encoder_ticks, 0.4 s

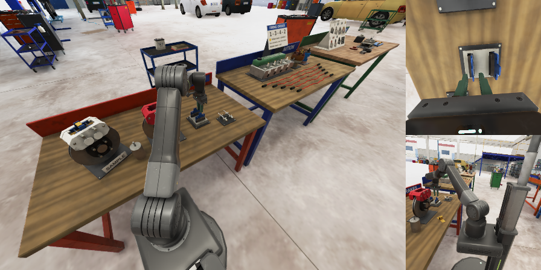R joints 40 63 42 0 75 -128, 557 -494 127, 0 0 -100, 100 -3 0, 25. Torso joints 509. Base. Head -36 47. Camera -103 -49 713, 55 -40 -73, -58 -81 0
2498,2763,2525,2051,2903,594,25,509,0,0,2048,1644,2582

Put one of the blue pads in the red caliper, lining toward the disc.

2499,2780,2548,2051,2863,598,25,509,0,0,2048,1645,2582
